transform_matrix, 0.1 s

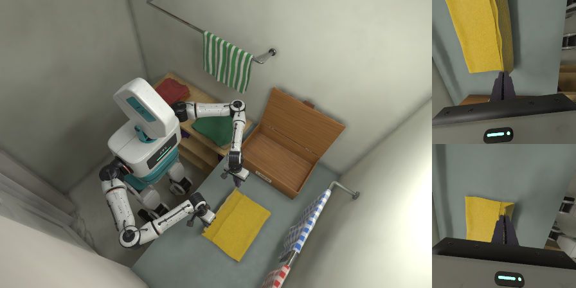R 504 -104 960, 23 -1 -97, -97 0 -23, 4. L 509 174 960, 22 0 -98, -98 0 -22, 3. Base. Camera 683 -370 2303, -27 43 -86, 80 60 5
right matrix: -0.002 -0.973 0.230 0.504 -1.000 0.001 -0.007 -0.104 0.006 -0.230 -0.973 0.960; gripper: 0.004
left matrix: 0.000 -0.975 0.221 0.509 -1.000 0.000 -0.001 0.174 0.001 -0.221 -0.975 0.960; gripper: 0.003
base: 0.000 0.000 0.000

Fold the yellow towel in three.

right matrix: -0.002 -0.966 0.260 0.527 -1.000 0.002 -0.003 -0.104 0.002 -0.260 -0.966 0.969; gripper: 0.006
left matrix: 0.000 -0.966 0.257 0.531 -1.000 -0.001 -0.003 0.174 0.003 -0.257 -0.966 0.968; gripper: 0.000
